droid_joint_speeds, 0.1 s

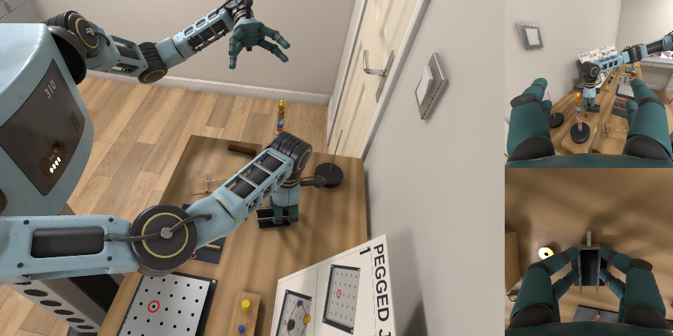R joints 68 -5 -77 47 -116 86 -46, 537 37 23, 0 0 -100, 11 -99 0, 24, tips 19 -20 130, 19 21 131, -19 21 131, -19 -20 130. L joints 18 45 15 88 -54 92 -154, 478 307 302, 24 -97 -7, -97 -24 0, 112, tips 19 66 131, 19 -66 131, -19 -66 131, -19 66 131. Torso joints 705. Base. Camera 457 -400 699, 1 65 -76, 100 0 1

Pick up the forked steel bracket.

[0.08, 0.08, 0.05, 0.17, 0.05, 0.13, 0.06, 0.91, 0.000, 0.000, 0.000, 0.000, 0.000, 0.000, 0.000, 0.000, 0.000, 0.000, 0.000, 0.000, 0.00, 0.00, 0.00, 0.00, 0.00, 0.00, 0.00, 0.00, 0.000, 0.000, 0.000, 0.000, 0.000, 0.000, 0.000, 0.000, 0.000, 0.000, 0.000, 0.000, 0.000, 0.000, 0.000, 0.00]
